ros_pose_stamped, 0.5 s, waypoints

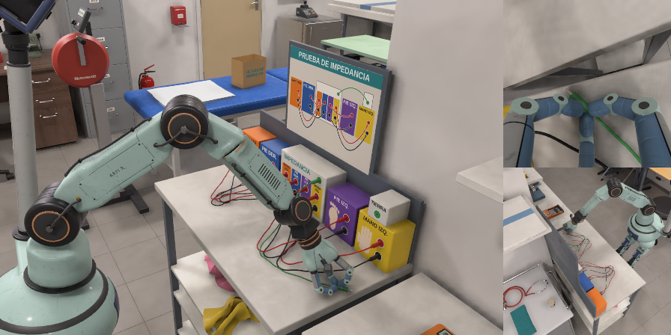R 571 -323 865, 36 -39 -85, -57 63 -53, 7, tips 0 -14 131, 10 5 132, -9 4 132. Camera -59 -963 1677, 44 77 -47, 87 -49 1
pose: {position: {x: 0.5707, y: -0.3229, z: 0.8652}, orientation: {x: -0.347, y: 0.897, z: -0.256, w: 0.102}}
gripper: {position: 0.0071}
thumb: {thumb_x: 0.0000, thumb_y: -0.0135, thumb_z: 0.1306}
index: {index_x: 0.0103, index_y: 0.0046, index_z: 0.1318}
middle: {middle_x: -0.0089, middle_y: 0.0043, middle_z: 0.1318}

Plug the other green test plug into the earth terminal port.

pose: {position: {x: 0.5705, y: -0.3240, z: 0.8901}, orientation: {x: -0.346, y: 0.896, z: -0.257, w: 0.103}}
gripper: {position: 0.0000}
thumb: {thumb_x: 0.0000, thumb_y: -0.0123, thumb_z: 0.1304}
index: {index_x: 0.0049, index_y: 0.0023, index_z: 0.1286}
middle: {middle_x: -0.0039, middle_y: 0.0030, middle_z: 0.1287}
